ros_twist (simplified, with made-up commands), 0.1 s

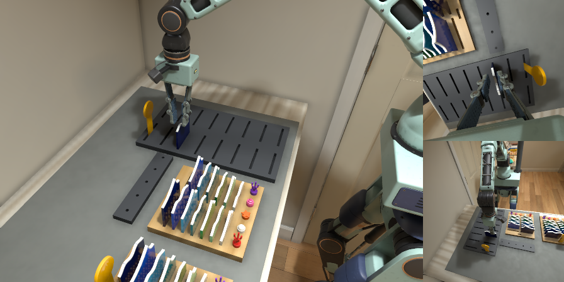R 625 28 129, 0 0 -100, 100 1 0, 22. Base. Camera 308 710 688, 23 -72 -65, -94 -34 4

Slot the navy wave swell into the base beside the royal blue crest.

twist: {linear: {x: 0.001, y: -0.001, z: -0.027}, angular: {x: 0.00, y: 0.00, z: 0.00}}
gripper: {position: 0.022}
cmd_vel: {linear: {x: 0.000, y: 0.000}, angular: {z: 0.00}}
